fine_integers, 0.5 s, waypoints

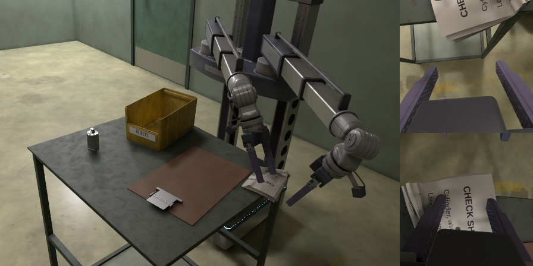R 608 547 43, 0 50 -87, 100 0 0, 54. L 611 659 37, 0 -46 -89, -100 0 0, 79. Camera 1398 955 623, -67 -58 -47, -68 72 9
60757,54662,4275,-19257,-19270,-5118,5437,61066,65899,3712,19530,-19573,4782,7861

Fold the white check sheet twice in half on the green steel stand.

60690,55002,2885,-19259,-19050,-5235,5436,60973,65922,2333,19560,-19598,4768,7861
